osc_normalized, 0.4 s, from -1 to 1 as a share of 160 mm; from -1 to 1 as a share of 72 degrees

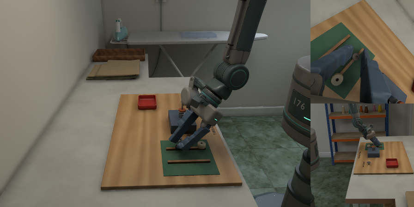R 641 3 46, 64 0 -77, 21 -96 17, 25. Camera 874 569 472, -26 -86 -45, -96 29 -1

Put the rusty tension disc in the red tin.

[-0.106, -0.226, 0.367, 0.007, 0.004, -0.056, 0.21]
